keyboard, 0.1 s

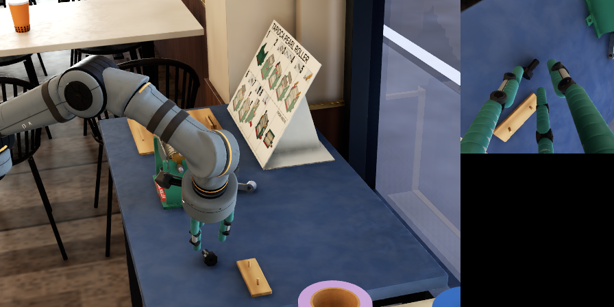R -76 800 1308, -9 84 53, -38 -52 77, 46. Base. Camera 880, -2 43 90, 100 4 0

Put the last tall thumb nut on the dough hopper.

> f5 s1
